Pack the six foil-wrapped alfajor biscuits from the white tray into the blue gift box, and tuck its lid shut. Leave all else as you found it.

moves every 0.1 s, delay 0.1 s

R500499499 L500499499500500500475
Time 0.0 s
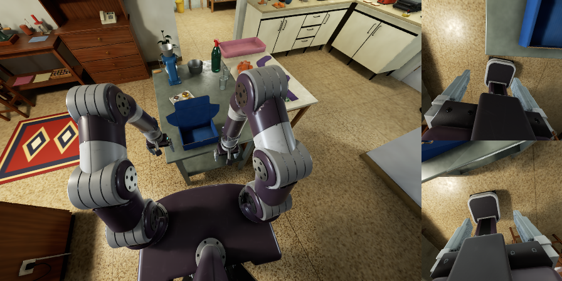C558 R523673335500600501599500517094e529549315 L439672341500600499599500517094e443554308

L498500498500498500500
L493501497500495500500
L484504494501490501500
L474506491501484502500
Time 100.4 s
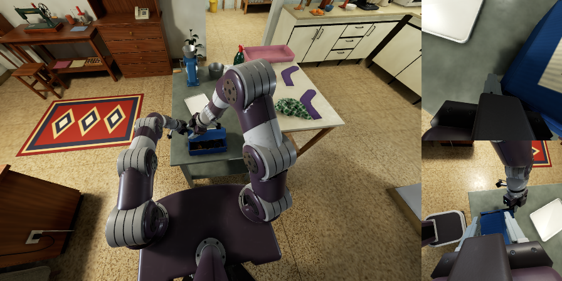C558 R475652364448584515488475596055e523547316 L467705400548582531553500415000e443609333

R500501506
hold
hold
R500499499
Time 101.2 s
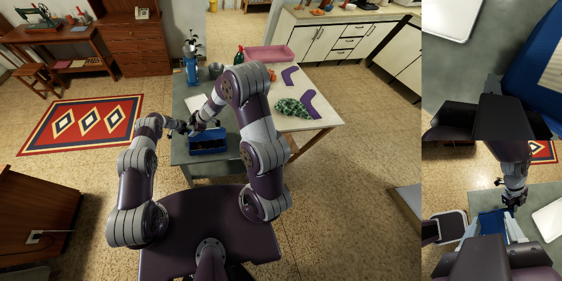C558 R474655367448585512488479597055e522550321 L466705400549582531553500415000e443609333

R500526500
R501530499
R501528500
R500525505
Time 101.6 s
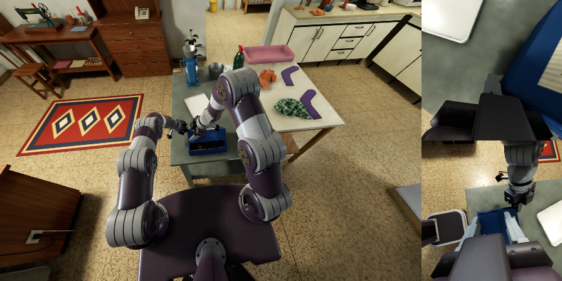C558 R474666367448585512488479597056e520557326 L466705400549582531553500415000e443609333

R500522509
R501522504
R501524497
R502526492
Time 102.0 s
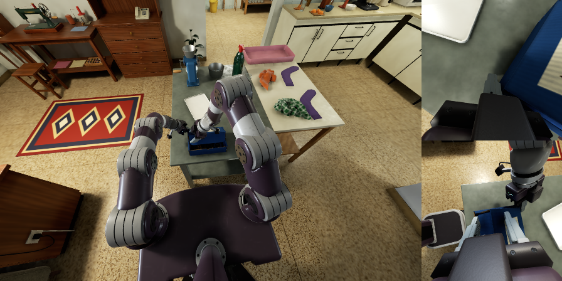C558 R474676369448585511488479597056e518565332 L466705401548582531553500415000e443609333

R502526491
R502522492
R501516493500500500528
R502510490
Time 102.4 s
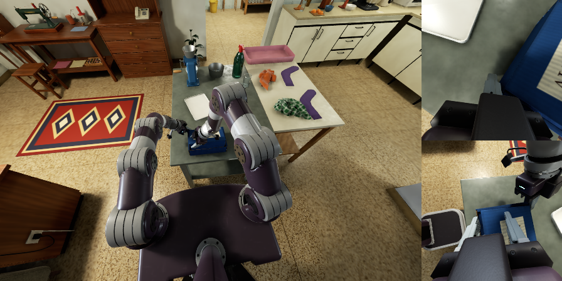C558 R475685366448585512488479597057e516572334 L466705401549582531553500415000e443609334

R502506486
R501503489
R501504493
R501507497
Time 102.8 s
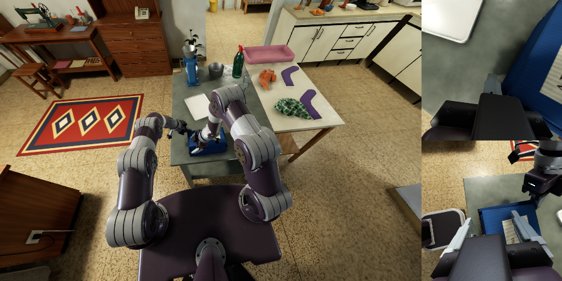C558 R475687362448584512488478597086e516574333 L467705400549582531553500415000e443609333

R501510498
R500513499
R500515499
R500512499
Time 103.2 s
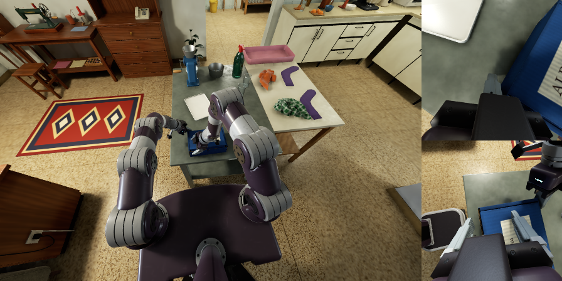C558 R475692362448585512487479597085e515577334 L466705401549582531553500415000e443609333

R501507499
R501503499
hold
hold
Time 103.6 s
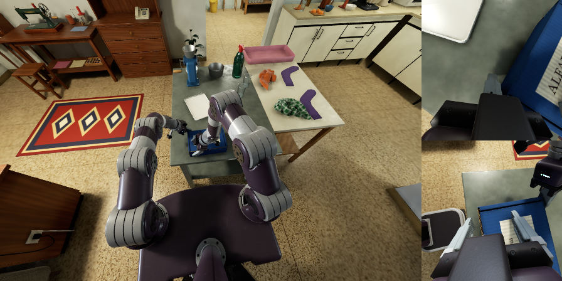C558 R475695362448584512487479597085e515580335 L467705400549582531553500415000e443609333

R500495499499501499509 L497496502
R501488499 L492493504
R502476499500500500500 L484485504
R504465497 L477477502
